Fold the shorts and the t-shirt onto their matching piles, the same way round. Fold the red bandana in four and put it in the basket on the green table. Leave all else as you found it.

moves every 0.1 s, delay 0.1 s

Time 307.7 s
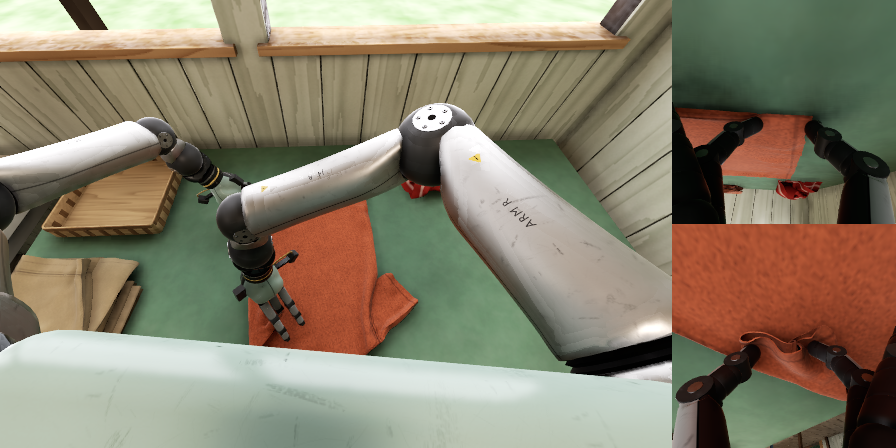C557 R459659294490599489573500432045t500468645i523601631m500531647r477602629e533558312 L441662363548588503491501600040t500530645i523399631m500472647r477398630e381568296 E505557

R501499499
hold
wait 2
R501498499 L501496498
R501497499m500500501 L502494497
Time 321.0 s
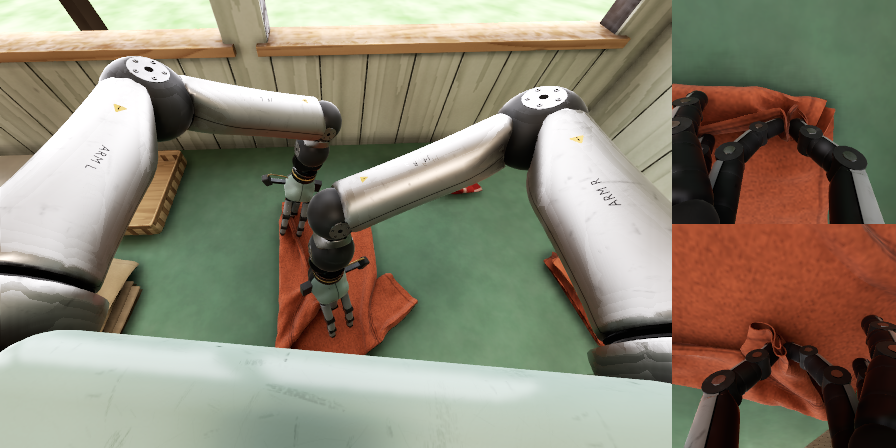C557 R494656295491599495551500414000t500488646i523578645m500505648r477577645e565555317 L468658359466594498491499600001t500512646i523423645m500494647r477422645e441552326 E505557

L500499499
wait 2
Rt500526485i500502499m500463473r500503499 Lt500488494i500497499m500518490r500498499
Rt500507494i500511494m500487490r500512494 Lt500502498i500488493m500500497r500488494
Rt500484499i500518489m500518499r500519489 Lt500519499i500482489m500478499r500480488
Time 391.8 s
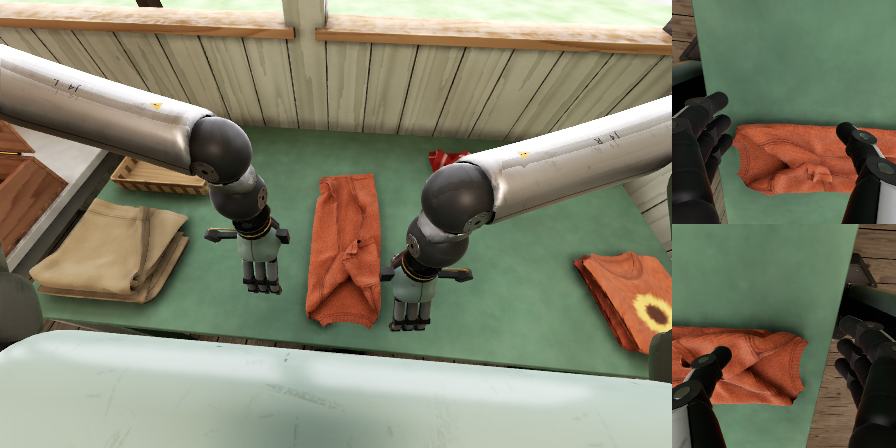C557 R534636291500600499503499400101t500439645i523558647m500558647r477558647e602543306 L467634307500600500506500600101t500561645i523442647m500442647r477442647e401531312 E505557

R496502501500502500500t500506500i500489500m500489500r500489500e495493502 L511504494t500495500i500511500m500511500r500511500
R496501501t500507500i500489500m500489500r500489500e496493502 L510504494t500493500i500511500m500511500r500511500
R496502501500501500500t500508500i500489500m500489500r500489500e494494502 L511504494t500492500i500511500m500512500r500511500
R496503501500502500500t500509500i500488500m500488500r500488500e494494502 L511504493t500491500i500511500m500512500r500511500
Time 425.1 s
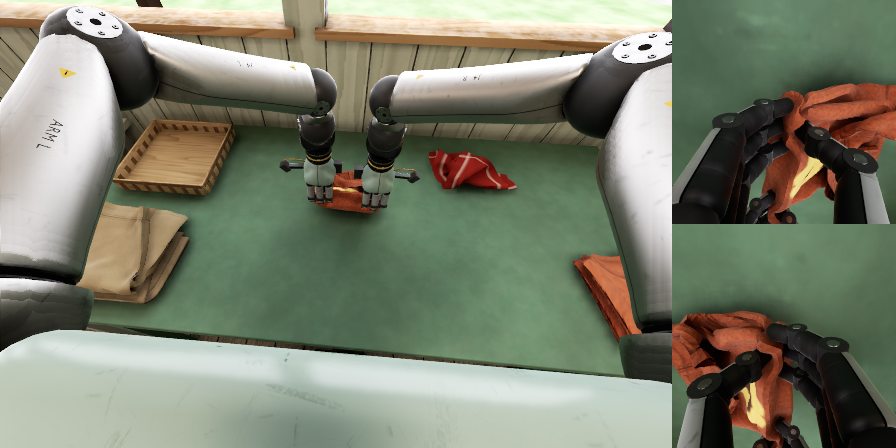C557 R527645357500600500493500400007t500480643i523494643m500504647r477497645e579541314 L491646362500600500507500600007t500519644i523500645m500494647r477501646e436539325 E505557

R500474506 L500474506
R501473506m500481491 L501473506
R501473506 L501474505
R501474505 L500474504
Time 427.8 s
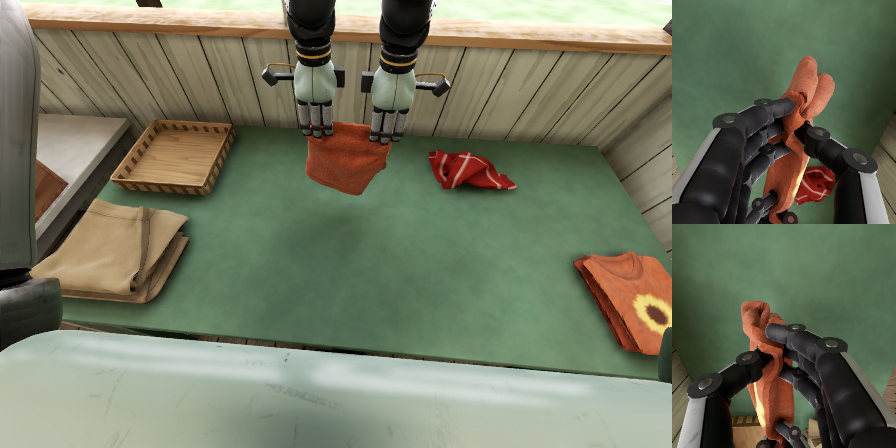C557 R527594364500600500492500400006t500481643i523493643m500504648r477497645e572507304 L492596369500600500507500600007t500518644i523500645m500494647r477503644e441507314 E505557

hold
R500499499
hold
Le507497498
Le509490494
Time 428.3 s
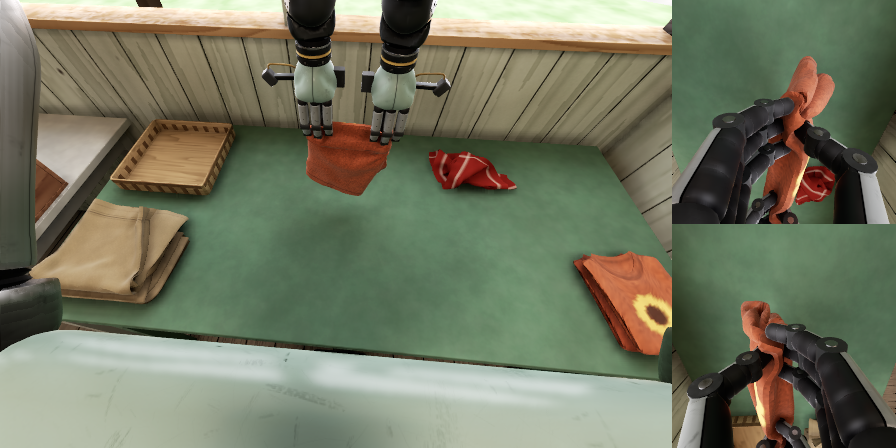C557 R527594364500600500492500400006t500481643i523493643m500504648r477497645e572507304 L492596369500600500507500600007t500518644i523500645m500494647r477503644e441507314 E505557

Le512486491
Le512486491
hold
L499499499
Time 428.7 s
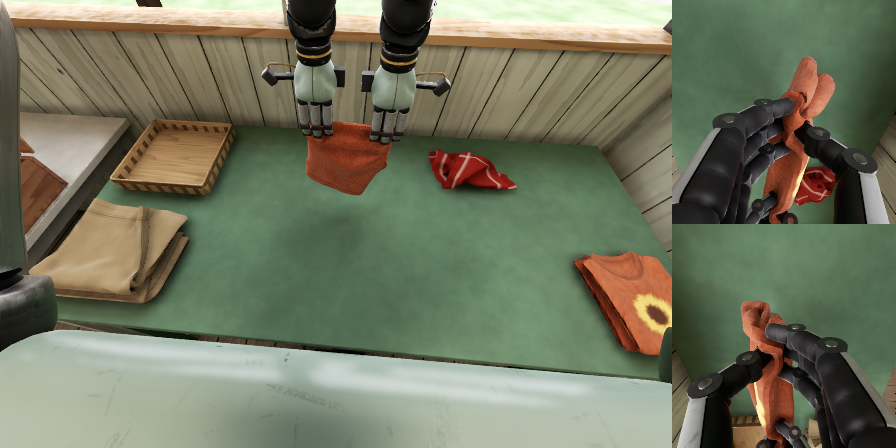C557 R527594364500600500492500400006t500481643i523493643m500504648r477497645e572507304 L492596369500600500507500600007t500518644i523500645m500494647r477503644e444502310 E505557

L499500499500500500500
hold
hold
hold
B501498497
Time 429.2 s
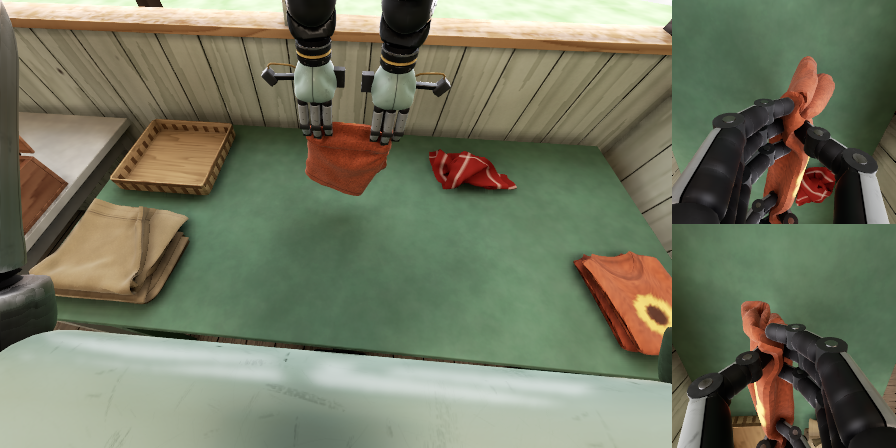C557 R527594364500600500492500400006t500481643i523493643m500504648r477497645e572507304 L492596369500600500507500600007t500518644i523500645m500494647r477503644e445501310 E505557

B502493489
B504486478
B506479467
B508471456
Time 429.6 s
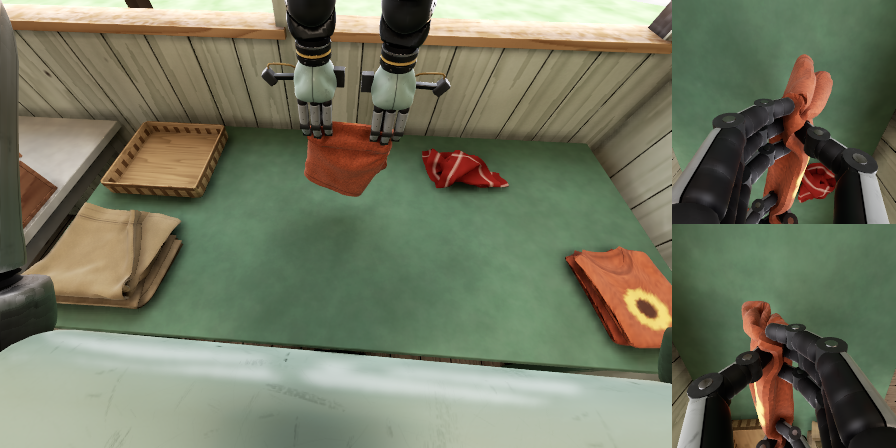C557 R528594364500600500492500400006t500481643i523493643m500504648r477497645e576507303 L492596369500600500507500600007t500518644i523500645m500494647r477503644e448501311 E505557

B510465448
B511460439
B512457433
B512454428
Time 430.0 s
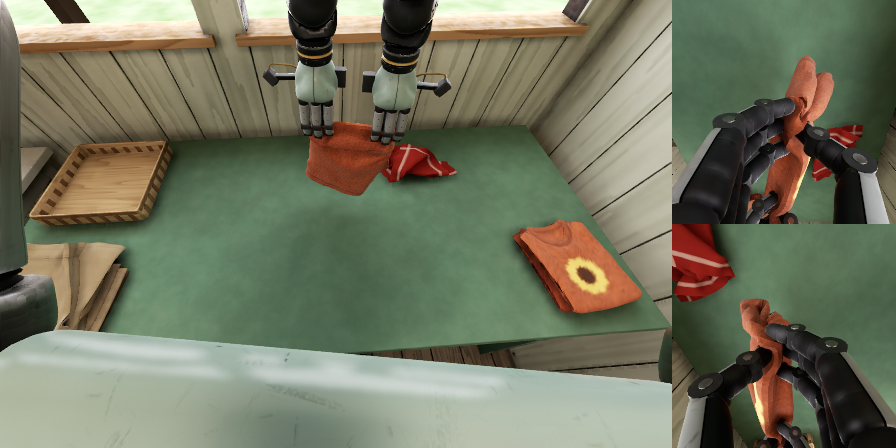C557 R528594364500600500492500400006t500481643i523493643m500505648r477497645e573507303 L492596369500600500507500600006t500518644i523500645m500494647r477503644e445501310 E505557

B512450423
B512449422
B513448421
B513449422
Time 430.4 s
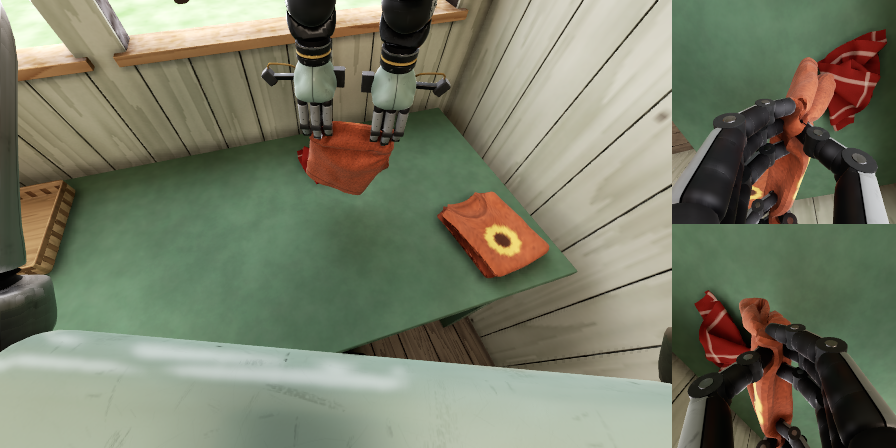C557 R527594363500600500492500400006t500481643i523493643m500505648r477497645e573507303 L492596369500600500507500600006t500518644i523501644m500494647r477503644e445501309 E505557

Li500510495m500519491 B512452426
B511455430
Rm500480490 B511459436
Rt500523489i500494497 B510464444
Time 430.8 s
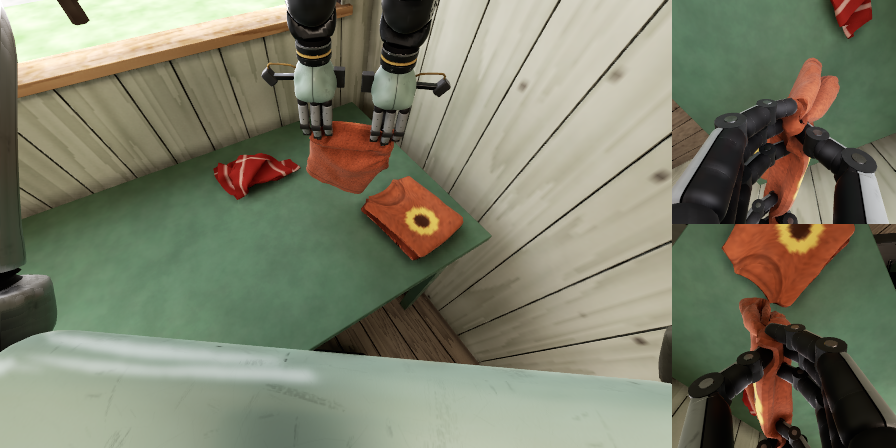C557 R527594363500600500492500400006t500482643i523493643m500505648r477497645e572507303 L492596368500600500507500600006t500517644i523503644m500493648r477504644e444501309 E505557

B509469452
B507475462
B505482471
B503489483
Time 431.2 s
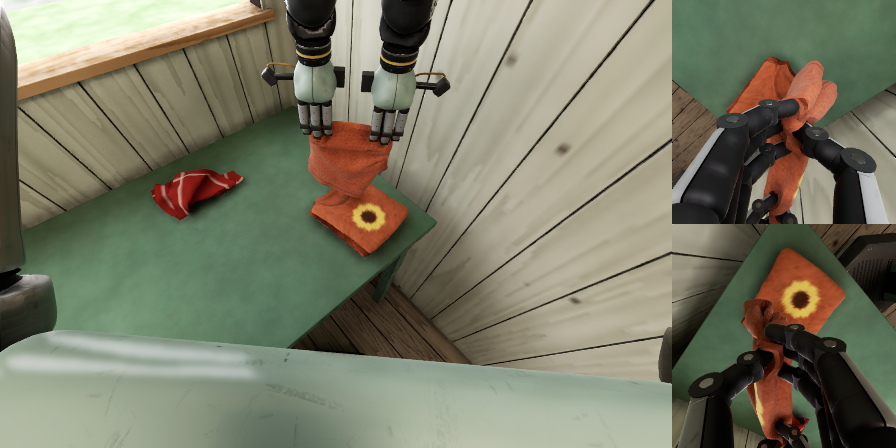C557 R527594364499600500492500400005t500482643i523492643m500505648r477497645e571507303 L492596369499600500507500600006t500516644i523504643m500493648r477504644e443501309 E505557

hold
hold
hold
hold
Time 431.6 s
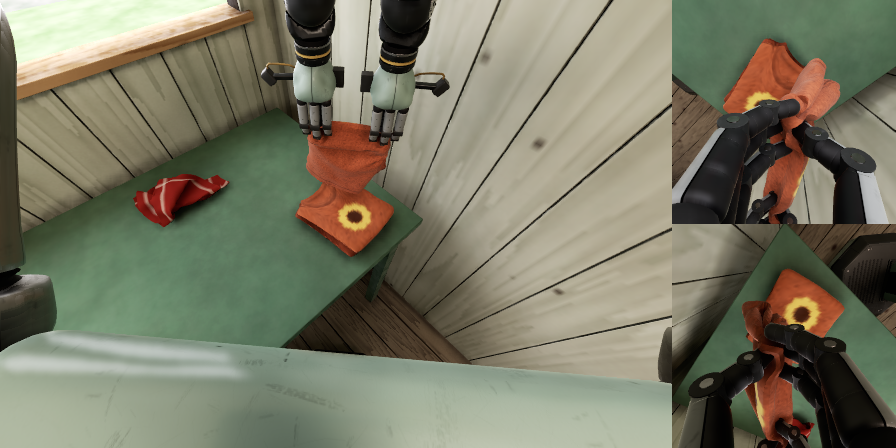C557 R527594364500600500492500400005t500482643i523492643m500505648r477497645e572507304 L491596369500600500507500600005t500516644i523505643m500493648r477504644e444501310 E505557

hold
hold
hold
hold
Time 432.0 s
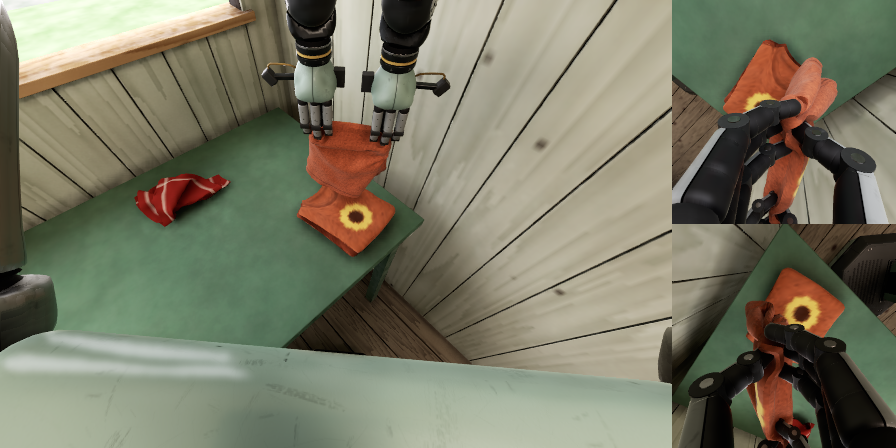C557 R527594364500600500492500400005t500482643i523492643m500505648r477497645e572507304 L492596369500600500507500600005t500516643i523506643m500493648r477504644e444501310 E505557

hold
Lt500477488m500521490r500509495
hold
Li500501500
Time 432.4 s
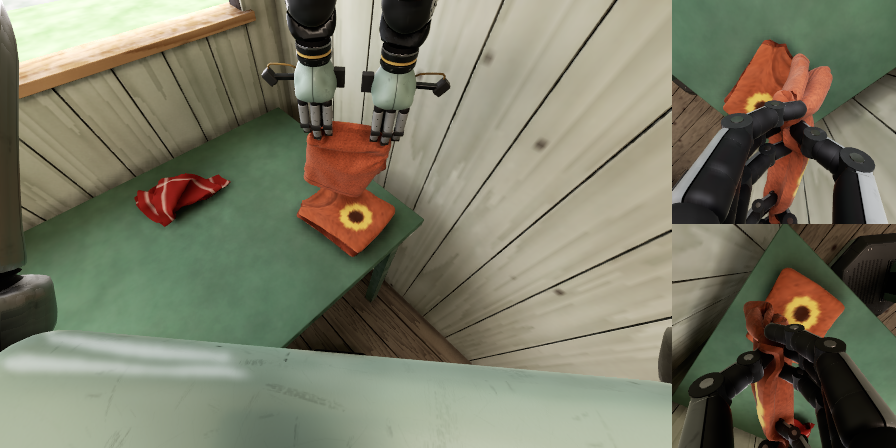C557 R527594364500600500492500400005t500482643i523492643m500505648r477497645e572507304 L492596369500600500507500600005t500514643i523510640m500492649r477504644e445501310 E505557

hold
hold
Lr500510495
hold
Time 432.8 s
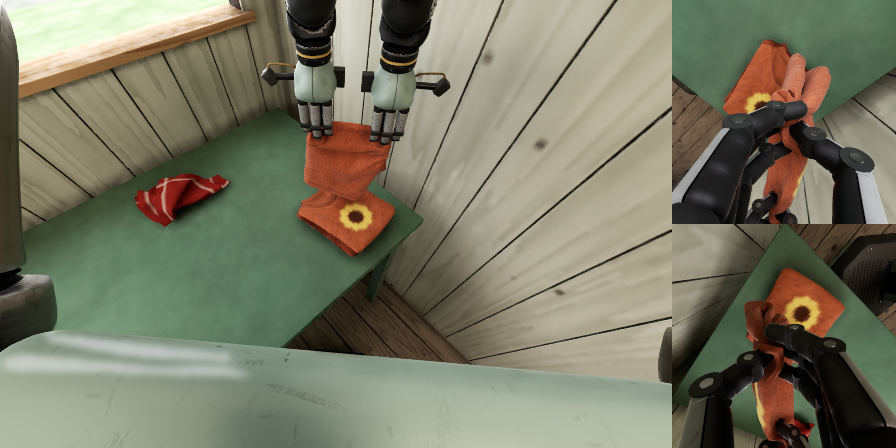C557 R527594364500600500492500400005t500482643i523492643m500505648r477497645e572507304 L492596369500600500507500600005t500514643i523511640m500492649r477504644e444501310 E505557

hold
hold
hold
hold
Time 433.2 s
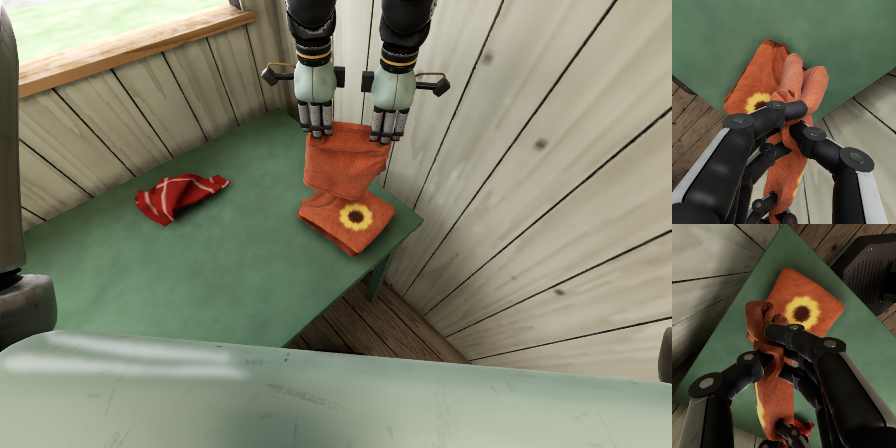C557 R527594364500600500492500400005t500482643i523492643m500505648r477497645e572507304 L492596369500600500507500600005t500514643i523511640m500491649r477504644e445501310 E505557

hold
hold
hold
hold
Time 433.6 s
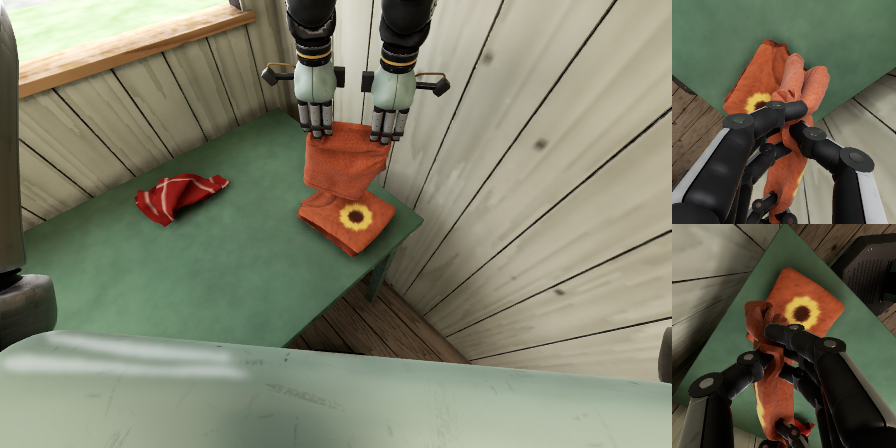C557 R527594364500600500492500400005t500482643i523492643m500505648r477497645e572507304 L492596369500600500507500600005t500514643i523511640m500491649r477504644e444501310 E505557

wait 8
Re499505503
Re501510506
Re502513507
R499499500500499500500 L499500498500499500500
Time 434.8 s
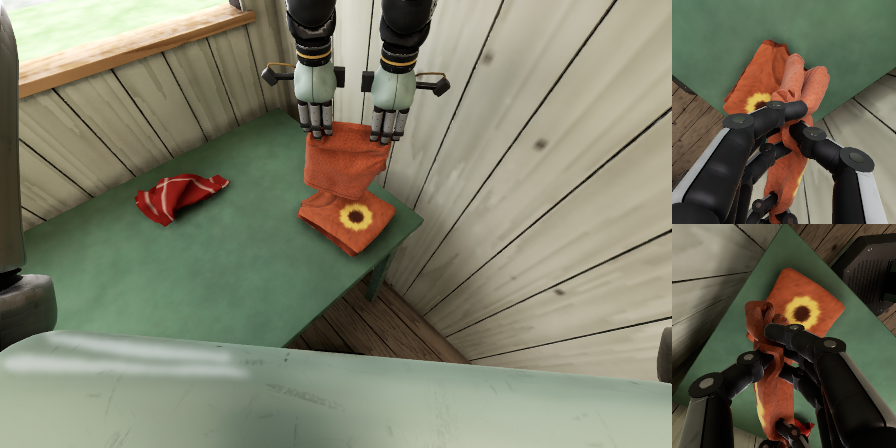C557 R527594364500600500492500400005t500482643i523492643m500505648r477497645e573509305 L492596369500600500507500600005t500514643i523511640m500491649r477504644e445501310 E505557

R498500501500497500500 L498499497501497500500
R497499503501495500500 L496499497501494500500e495507505
R496499505502492500500 L495499496501492501500e493509506
R495498508502490501500 L494499495501491501500e494506504
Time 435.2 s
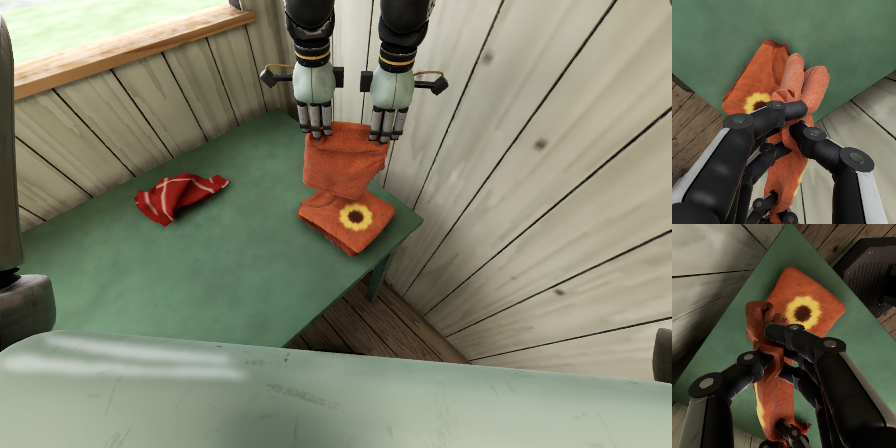C557 R526595365500600500497500400005t500482643i523492643m500505648r477497645e572511306 L491596368500600501503499600005t500514643i523511640m500491649r477504644e442502310 E505557

R495499509501490501500 L494499495501490501500i500501500e494502501
R494499508501489500500 L494499495502488501500m500523489e494501500
R493499508502489500500 L494499495502488501500
R493499509502488501500 L494498494501488500500
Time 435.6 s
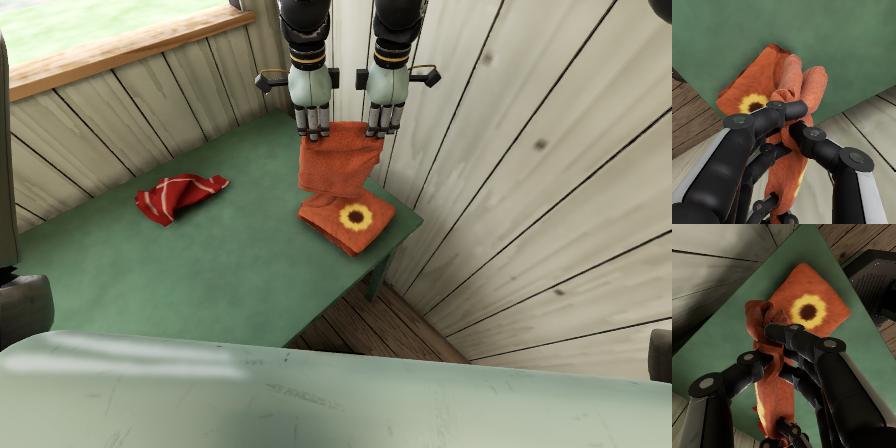C557 R524595369499600502512502401005t500482643i523492643m500505648r477497645e568511306 L489596367498600502487497599004t500513643i523511640m500491649r477504644e439503311 E505557

R493499509502488501500 L495498494501489500500t500478489
R492499509502489501500 L495499495502488501500
R491499508502489501500t500523489 L495500495502488501500
R492499508502488501500r500489494 L496499495501489501500r500511494
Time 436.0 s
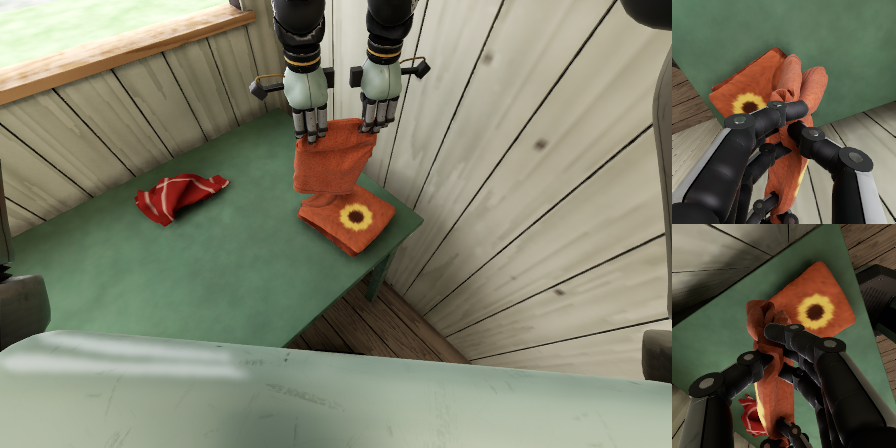C557 R521594374497600504530505405005t500482643i523492643m500505648r477497645e563511307 L486596365497600504470495595004t500512642i523512640m500491649r477504645e436503311 E505557

R492499508502488501500 L496499495501489501500i500501499
R493499508501489501500 L497499495502488501500e500499499
R492499509502489500500 L497499495502488501500e501497498
R491499509502489500500 L497498495501488501500e501499499
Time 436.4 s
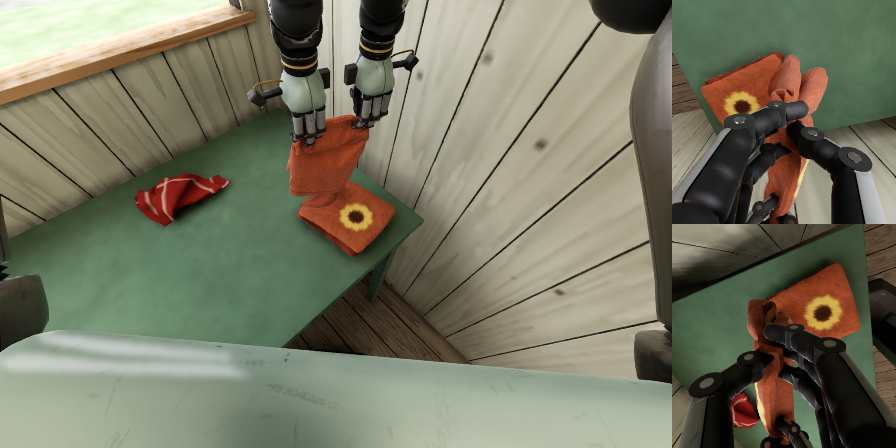C557 R517594377496600505544507410005t500482643i523492643m500505648r477496645e558512307 L485596364495600505456493590003t500511642i523512640m500490650r477504645e434503310 E505557

R489499509502488501500 L497499495501489500500m500525488e499501501
R488500510502488501500 L497499496502489500500
R488500510502489501500 L497499496502488501500
R488499509501489501500 L498499496501488501500
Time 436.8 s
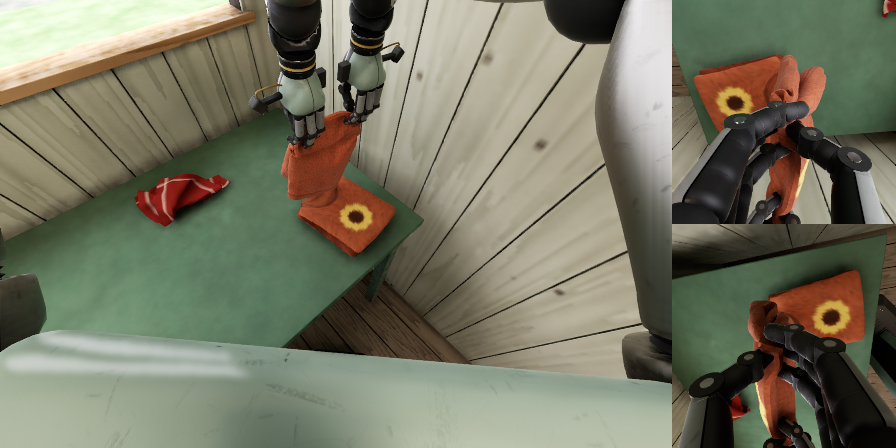C557 R513594382494600507559509420005t500482643i523492643m500505648r477496645e551514308 L483596362494600507441491580003t500511642i523512639m500490650r477504645e433502310 E505557

R491499507502488501500 L499499496501489501500
R494501503502490501500 L500501496502491501500
R499503500502493501500 L502503496502493501500
R503510496503496502500 L504510495502495502500
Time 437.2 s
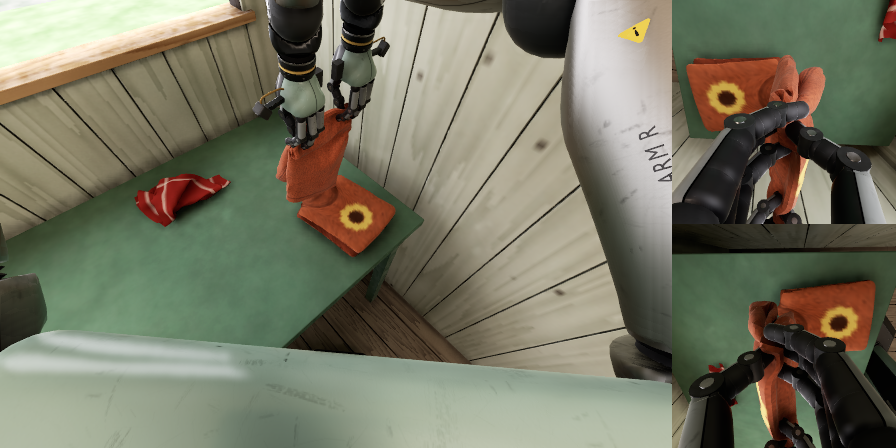C557 R507595386491599508573511432005t500482643i523492643m500505648r477496645e546516308 L483596361491599508428488568003t500510642i523512639m500490650r477504645e433503310 E505557

R507518494503499503500 L506518494503498503500
R510523492502500504500 L509523493503500503500
R510523491502500504500 L509522492502500503500
R509520491503500503500 L509520491503500503500
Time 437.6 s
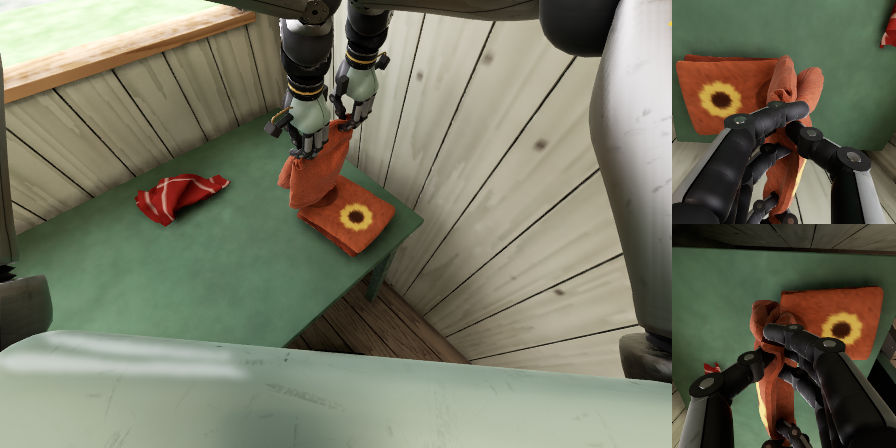C557 R509602385488599511575516435005t500482643i523491642m500505648r477496645e556517310 L485603359487599511425483565002t500510642i523512639m500490650r477504645e435506313 E505557

R509517490503500503500 L509518490503500503500
R510516489503500503500i500495497 L510516489503500503500
R511515489503500503500 L510516489503500503500e519506503
R512515488503500504500 L512516489503500503500
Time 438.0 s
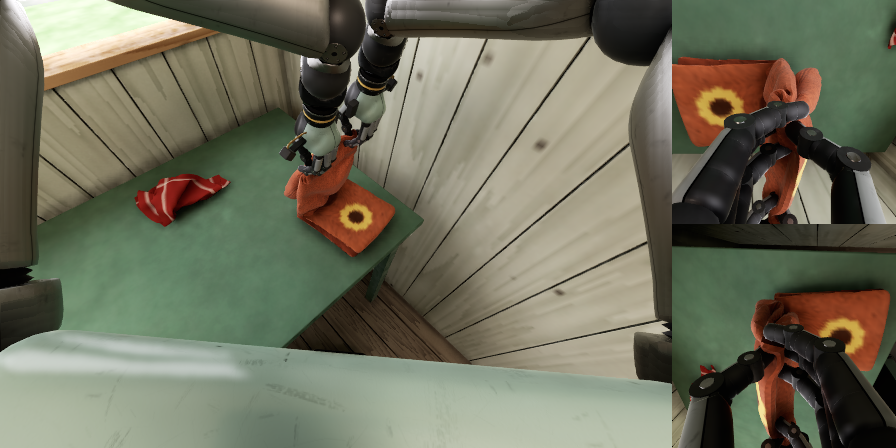C557 R513610382484598514574521436005t500482643i523491642m500505648r477496645e569519310 L488611356483598514426478564002t500510642i523512639m500490650r477504645e441509315 E505557

R513514487503500504500 L512515488503500503500
R514514487503500503500 L513514487503500503500
R514514487503500503500 L514513487503499503500
R513512487502500503500 L513512487502499503500
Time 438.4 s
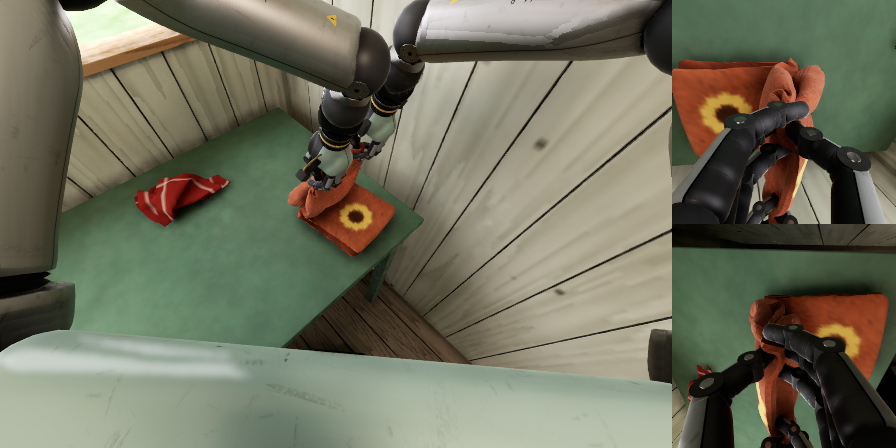C557 R518617377479596519572529437005t500482643i523491642m500505648r477496645e581521309 L494618351478596519428471563002t500510642i523512639m500490650r477504644e449512316 E505557

R512509488502500503500 L512510488502500503500
R510506490 L509507491502500502500
R507504492501500501500 L506504493501500501500i500501500
R503502495 L502502495
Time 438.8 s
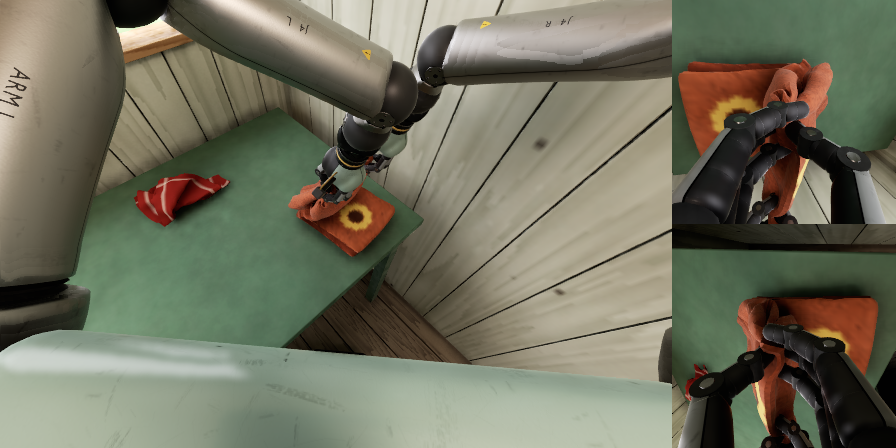C557 R523621373475594522571533438005t500482643i523491642m500505648r477496645e591524306 L499622347475594522429467562002t500510642i523512639m500490650r477505644e457515317 E505557

L500500497501500500500
hold
hold
hold
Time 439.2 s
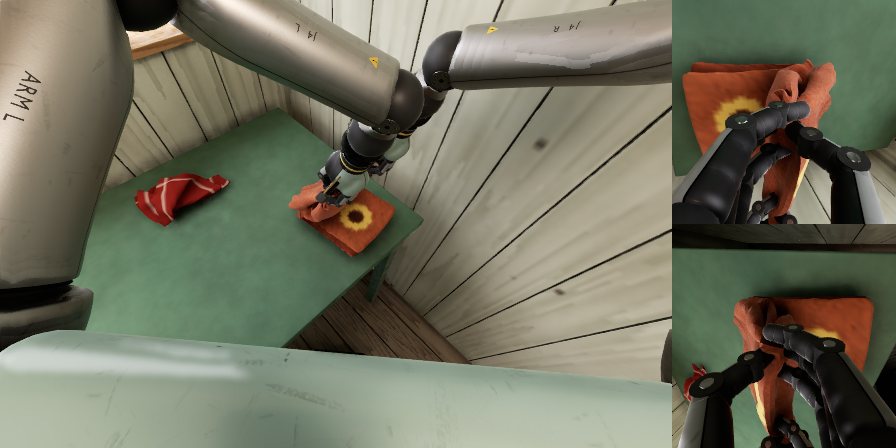C557 R525622371475594522571534438005t500482643i523491642m500505648r477496645e593524306 L500623346474594523429466561002t500510642i523513640m500490650r477505644e459515316 E505557

hold
hold
R499499500
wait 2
R500500499501499501500 L499500499
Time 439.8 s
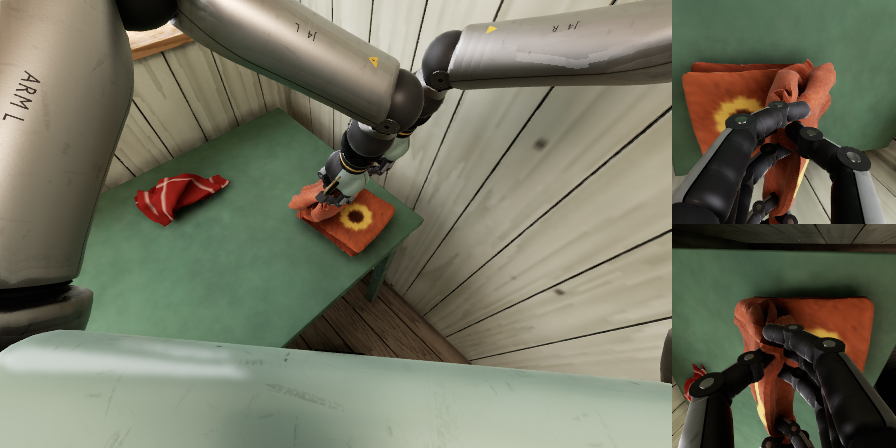C557 R525622371475594522571534438005t500482643i523491642m500505648r477496645e593524306 L500623346474594523429466561002t500510642i523513639m500490650r477505644e459515316 E505557

R501501497 L500501497
R503503496 L502503496500500501500
R505505495501500501500 L505506494501500501500
R506507493 L506508493502500501500
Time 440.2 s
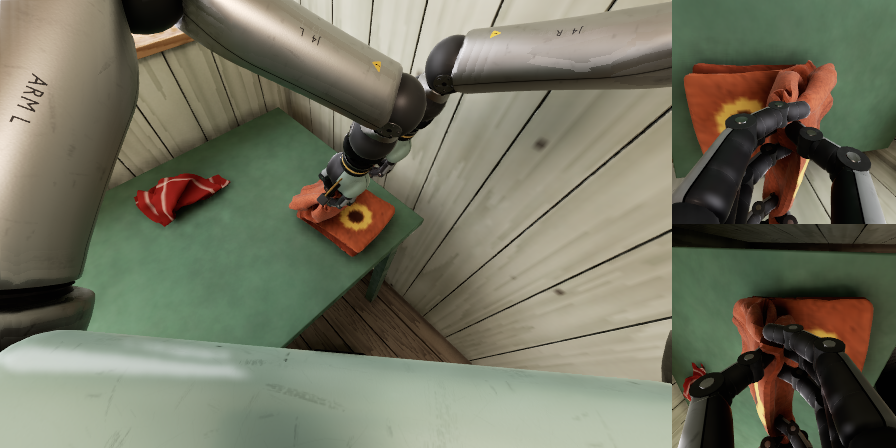C557 R526624371473594523571535439005t500482643i523491642m500505648r477496645e594525305 L501625345473594523429465561002t500510642i523513639m500490650r477505644e460516317 E505557

R508508492501500502500 L507509493502500502500
R508509491502500502500 L507510492
R508510491502500502500 L508510491501500502500
R507510491502500502500 L507511492502500502500
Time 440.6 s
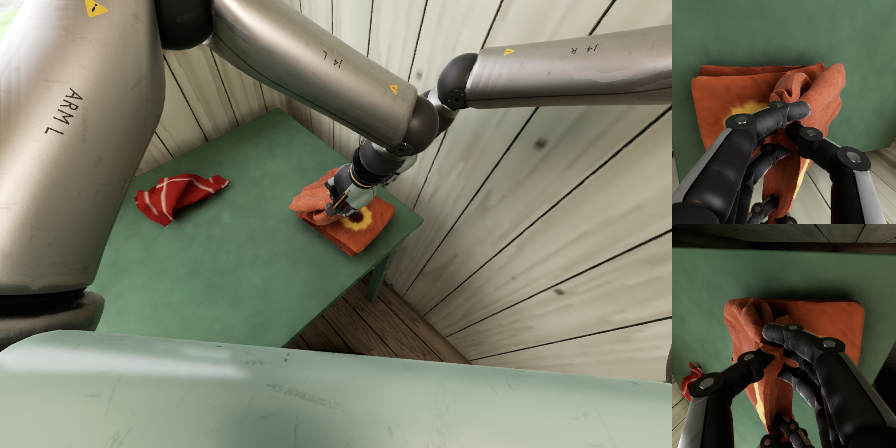C557 R529628368471592525570538440005t500482643i523491642m500505648r477496645e599527304 L504629342471593525430462561002t500510642i523513639m500490650r477505644e465519317 E505557

R507511492502500502500 L507511492
R507511492 L507511492501499501500
R507511492501500502500 L507511492502499502500
R507511492502499502500 L506511493502500502500
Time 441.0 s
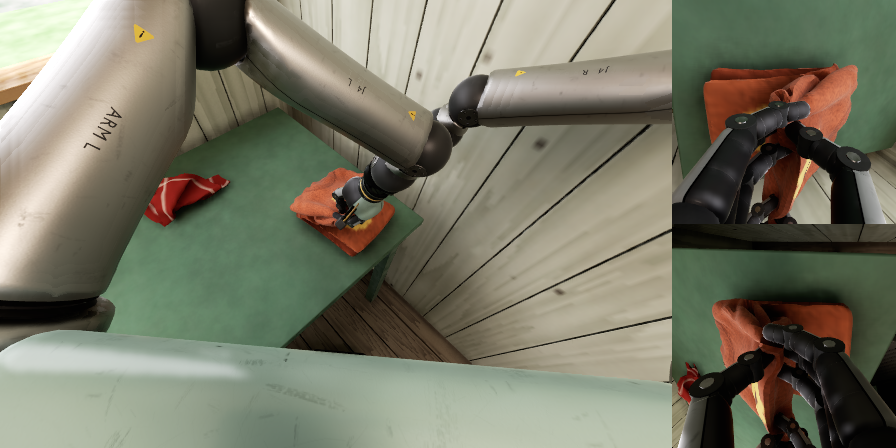C557 R532633365469591527569541441005t500482643i523491642m500505648r477496645e605531302 L508634339469591526431459559002t500510642i523513639m500490650r477505644e472523316 E505557

R508511492502500502500 L506512492
R507510492502500502500 L506512492501500501500
R506511493e511514495 L506512493502500502500e517509495
R506512493501500501500e512518495 L506511493502500502500
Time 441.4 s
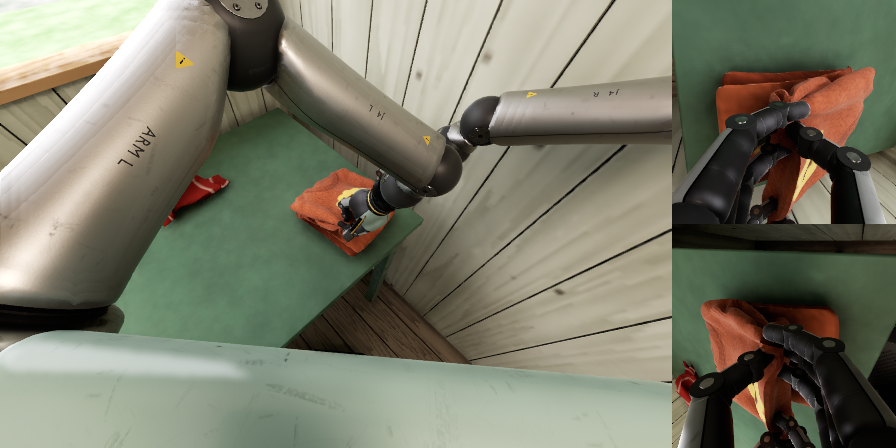C557 R535637362466590529568544442005t500482643i523491642m500505648r477496645e610535299 L510639337467590528432457559002t500510642i523513639m500490650r477505644e478527315 E505557

R506512493502500502500e512517494 L507512493502500501500
R506511493 L506512493502500501500
R505510493501500501500 L505511493501500501500
R504508495501500501500 L503508495501500501500
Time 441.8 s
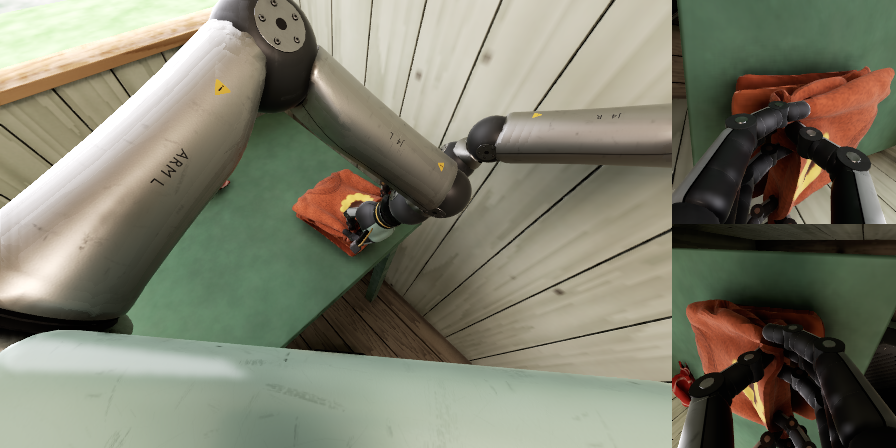C557 R539644359464588530567547443005t500482643i523491642m500505648r477496645e615541297 L514645334464588530433453558002t500510642i523513639m500490650r477505644e484532313 E505557

R503506496501500501500 L502506496
R501504497 L501504496
R500501498 L500501498
L499500499
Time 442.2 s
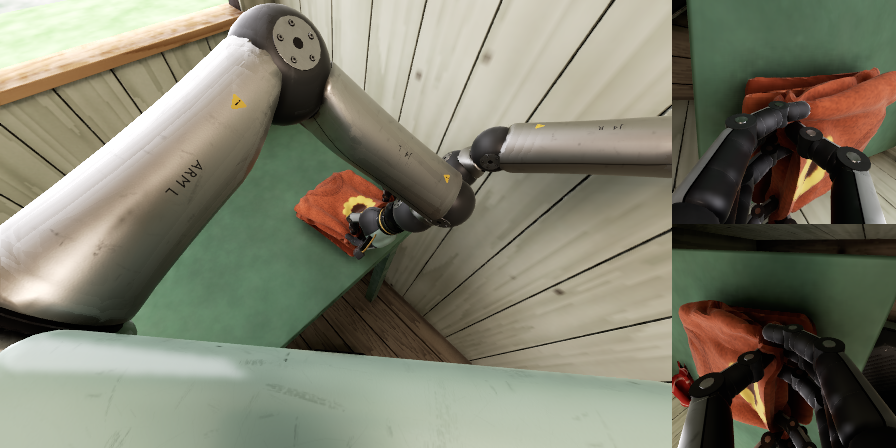C557 R540647358463588531567548443005t500482643i523491642m500505648r477496645e617543295 L515648333464588531434452558002t500510642i523513639m500490650r477505644e487535312 E505557

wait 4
Ri500496497m500481490r500490494 Li500499501m500524489r500508495
R500499499t500513494i500508502m500493495r500502499 L500499499t500492495i500488504m500513493r500497499
R500498499t500494500i500527505m500514499r500519502 L500498498t500513502i500468508m500489498r500477503
R501497498t500480502i500540505m500528499r500539502 L500497498t500528503i500455507m500472498r500464503
R501497498t500476502i500543503m500527499r500537501 L501497498t500531503i500461504m500474497r500460502
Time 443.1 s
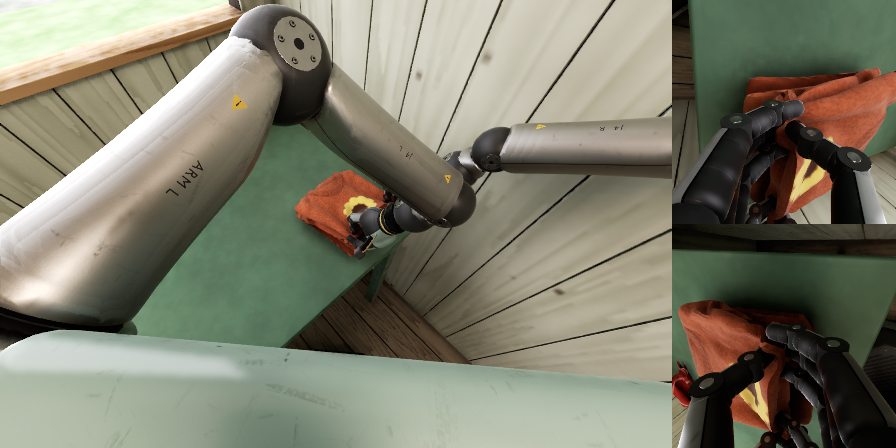C557 R540646358463588531567548443007t500483643i523498644m500508648r477501645e618543295 L516648333464588531434452558004t500511642i523504643m500489649r477500645e488535312 E505557

R500497498t500479502i500529500m500521499 L501497498t500526502i500474500m500478498r500472500
R499496498t500489500i500514499m500513499r500513499 L500496498t500512500i500485499m500490498r500486499
R500496498499500499500t500496500r500505500 L500496498t500504500i500493499m500496499
R500496498 L500496498500500499500i500497500
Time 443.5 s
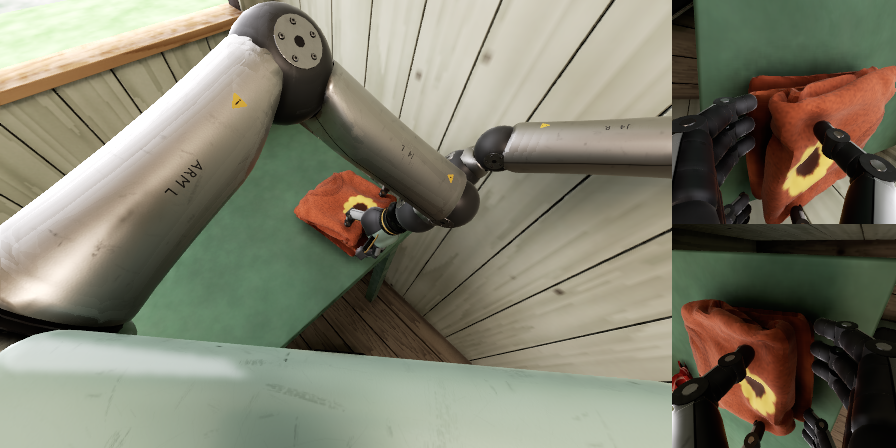C557 R541645357463588531567548443056t500461645i523537647m500535646r477536646e618543294 L516646332464588531434452557059t500540645i523465647m500462647r477463647e488534312 E505557

R500496498m500501500 L500497498
R500496498 L500497498
R500496498500500499500 L500496498499500499500
R500496498 L500496498m500500501
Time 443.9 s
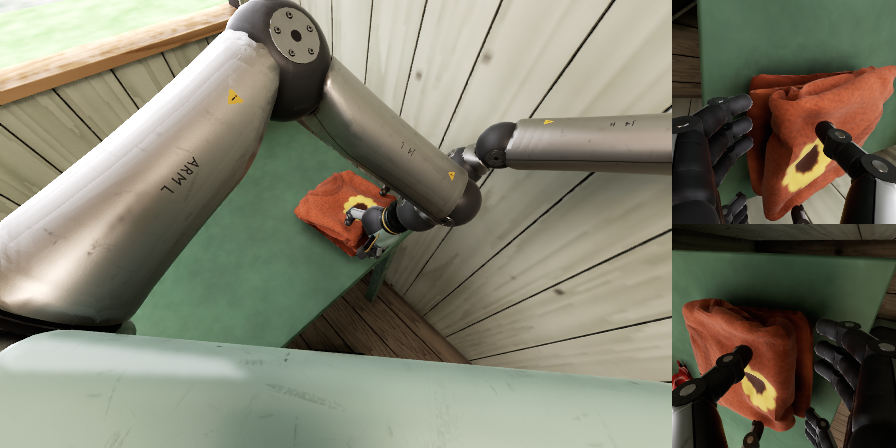C557 R542644357464588531567547443060t500460645i523538646m500538646r477538647e618542294 L517645332464588531433453557061t500540645i523462647m500462646r477462646e488533312 E505557

R499496499499500499500 L499496498
R499496499 L499496498
R500496499 L499497499
L499498499
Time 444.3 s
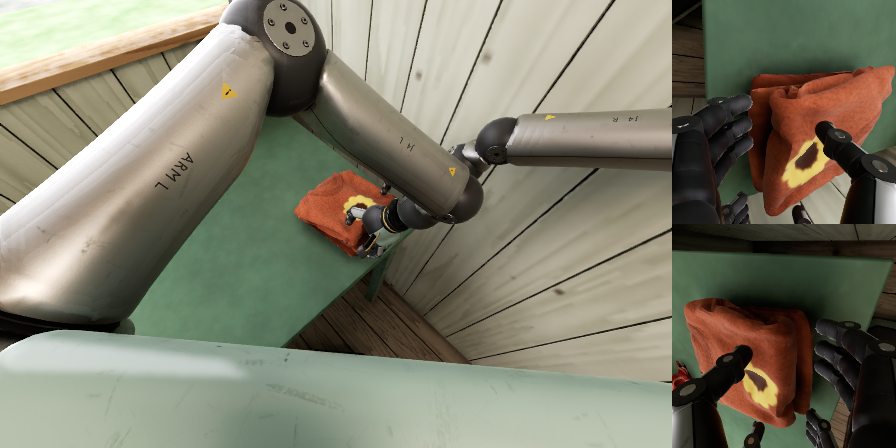C557 R542643357465589530567546442060t500460645i523538646m500538646r477538647e618540294 L517644331465589530433454558061t500540645i523462647m500461647r477462646e487532312 E505557

R499498498 L500498499500500499500
R499499498
R499499499
hold
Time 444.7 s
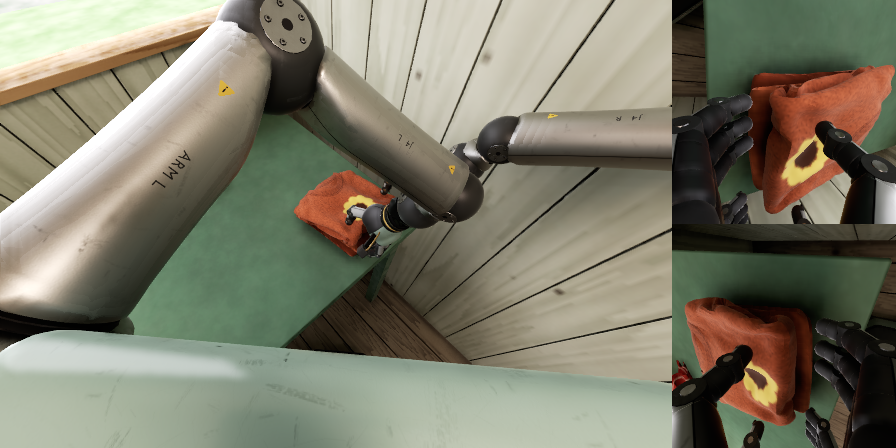C557 R542642356465589530567546442060t500460645i523538646m500538646r477538647e618540294 L517643331466589530432454558061t500540645i523462647m500462647r477462646e486532312 E505557

hold
R499492499499500498500 L498491499499500499500
R499483500498500497500 L498483499497500498500
R497474501497500496500 L497475500496500496500
R497470500495501494500 L497470500495501495500e480472501
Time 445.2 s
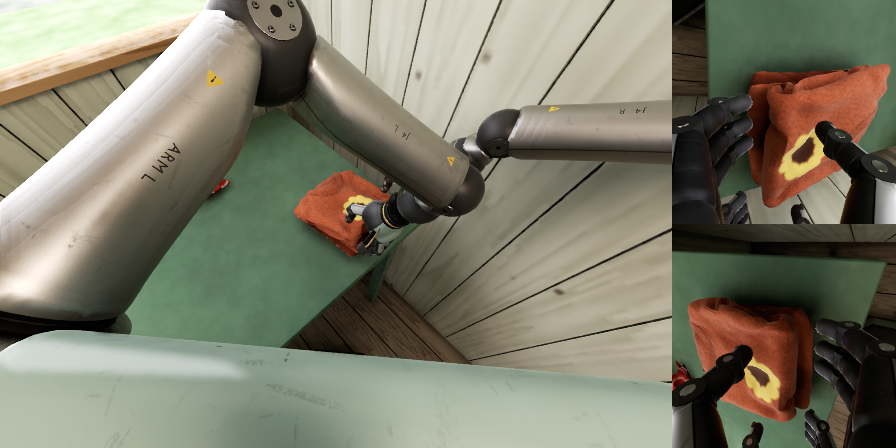C557 R542639357467590529568544441060t500460645i523538646m500538646r477538647e617538294 L517640331467590528432457559061t500540645i523462647m500462647r477462646e483529313 E505557

R497470500495503494500 L496470500495503495500e482467496
R497474499495506495500 L496474500495506496500e481473497
R499478499496510497500 L495476501496510497500
R498480499497513498500 L493479503497512498500
